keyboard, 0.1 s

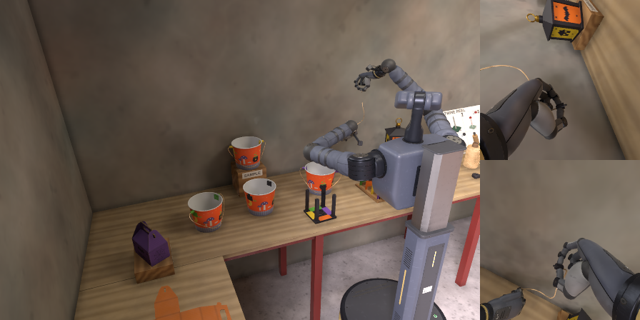R 647 545 1963, -28 94 18, -31 -27 91, 1, tips 17 35 106, 22 55 108, 7 45 63, -11 43 56, -22 42 51. L 578 839 1951, -37 71 60, -82 4 -57, 0, tips 18 -35 105, 19 -56 108, 6 -44 66, -10 -41 59, -21 -40 53. Base. Camera 1063, -3 43 90, 100 7 0

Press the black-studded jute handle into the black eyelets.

R> d8 f16 s11 x1 thumb 0 2 -2 index 0 -2 -2 L> a12 r4 s16 k3 q5 l4
